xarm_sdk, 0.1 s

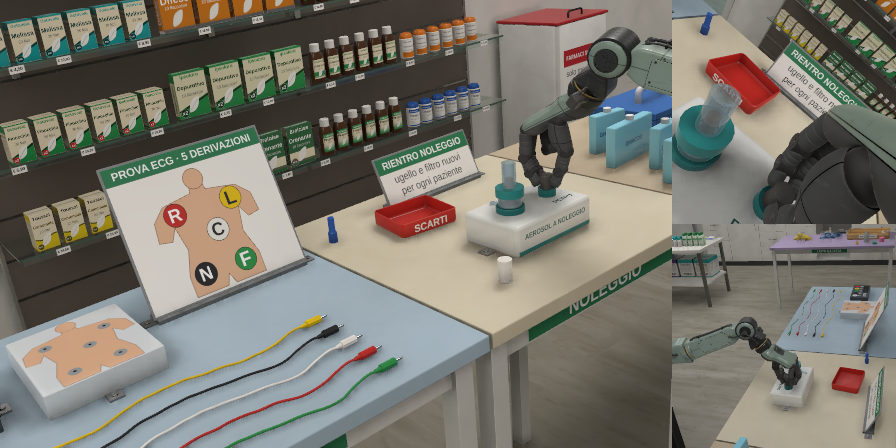R 507 121 956, 0 -1 -100, 100 8 0, 15, tips 20 39 148, 31 74 150, 8 72 150, -14 49 72. Base. Camera -395 1202 1452, 77 -51 -37, -59 -80 -12
arm.set_servo_cartesian([507.2, 121.4, 955.7, -179.9, 0.4, 94.5])
arm.set_gripper_position(108)
arm.move_thumb(20.0, 39.3, 148.0)
arm.move_index(31.1, 74.0, 150.1)
arm.move_middle(7.7, 72.1, 149.7)
arm.move_ring(-13.7, 48.8, 72.1)
base.move(0.0, 0.0, 0.0)

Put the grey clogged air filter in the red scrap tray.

arm.set_servo_cartesian([506.7, 121.5, 966.9, -180.1, 0.3, 94.5])
arm.set_gripper_position(2)
arm.move_thumb(21.0, 55.8, 143.0)
arm.move_index(29.0, 64.0, 147.1)
arm.move_middle(7.6, 64.1, 146.2)
arm.move_ring(-13.7, 49.7, 69.1)
base.move(-0.1, 0.0, 0.0)
